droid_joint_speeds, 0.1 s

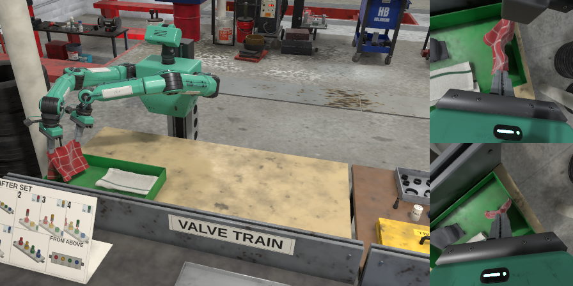R joints 106 16 -106 43 -82 89 49, 824 -222 211, 15 -13 -98, -40 -92 6, 2. L joints 114 -6 -109 61 108 -64 43, 703 -173 212, 34 -21 -92, -38 -92 7, 3. Torso joints 542. Base. Camera 1923 874 1094, -82 -26 -52, -31 95 1

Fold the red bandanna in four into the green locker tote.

[0.00, 0.10, 0.05, 0.09, 0.01, -0.21, 1.01, 1.00, -0.14, 0.10, 0.12, -0.25, -0.09, -0.17, -1.31, 1.00, 0.000, 0.000, 0.000, 0.00]
